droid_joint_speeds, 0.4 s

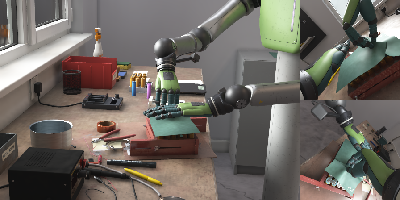R joints 56 -1 -48 50 58 -61 -34, 656 88 96, 1 4 -100, 42 90 4, 0, tips 15 40 124, 21 52 125, 5 53 124, -13 49 121, -28 50 109. L joints 38 31 -44 70 66 -22 -22, 707 176 63, 40 -24 -89, -76 45 -47, 30, tips 55 -104 75, 27 -143 97, 4 -154 102, -17 -145 97, -40 -123 85. Camera 1429 1231 529, -50 -82 -27, -86 51 3

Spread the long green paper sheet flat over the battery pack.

[0.00, 0.00, 0.00, 0.00, 0.00, 0.00, 0.00, 1.00, 0.000, 0.000, 0.000, 0.000, 0.000, 0.000, 0.000, 0.000, 0.000, 0.000, 0.000, 0.000, 0.000, 0.000, 0.000, -0.02, -0.14, -0.10, -0.31, 0.48, 0.21, -0.55, 0.69, 0.000, 0.000, 0.000, 0.000, 0.000, 0.000, 0.000, 0.000, 0.000, 0.000, 0.000, 0.000, 0.000, 0.000, 0.000]
